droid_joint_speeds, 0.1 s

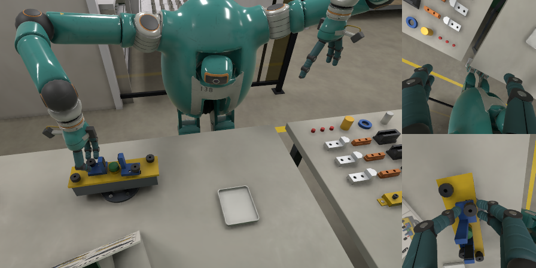R joints 73 100 -66 107 -79 80 33, 398 -444 966, 0 0 -100, -99 14 0, 28, tips 0 -23 144, 12 21 146, -12 23 146. L joints 109 95 -61 128 -55 102 -2, 300 270 1152, 1 0 -100, 42 -91 1, 126, tips 0 75 145, 12 -74 147, -12 -74 147. Torso joints 472. Base. Camera 918 -227 1548, -70 15 -70, 19 98 2

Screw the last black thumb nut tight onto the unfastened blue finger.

[-0.07, -0.01, 0.10, 0.01, -0.03, 0.04, -1.53, 0.76, 0.000, 0.018, 0.006, 0.000, -0.019, 0.006, 0.000, -0.020, -0.004, 0.00, 0.01, 0.00, 0.00, 0.00, 0.00, -0.01, 0.00, 0.000, 0.000, 0.000, 0.000, 0.000, 0.000, 0.000, 0.000, 0.000, 0.000, 0.000, 0.000, 0.00]
